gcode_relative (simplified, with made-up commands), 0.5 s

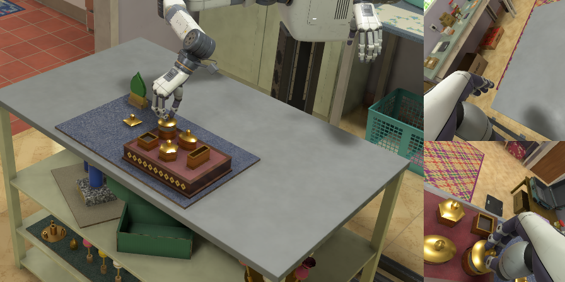R 528 -605 127, 0 0 -100, 40 -91 0, 5, tips 16 36 124, 24 57 125, 6 56 125, -10 43 56, -22 42 51. L 450 -30 290, 0 0 -100, -100 0 0, 96, tips 15 12 123, 21 -106 124, 4 -106 125, -13 -107 122, -28 -104 102. Base. Camera 2106 -820 1087, -82 18 -55, 17 98 7

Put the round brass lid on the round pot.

T1 G91 G1 X-0.9 Y1.8 Z-15.8 A-2.5 B0.2 C0.0 S0.0
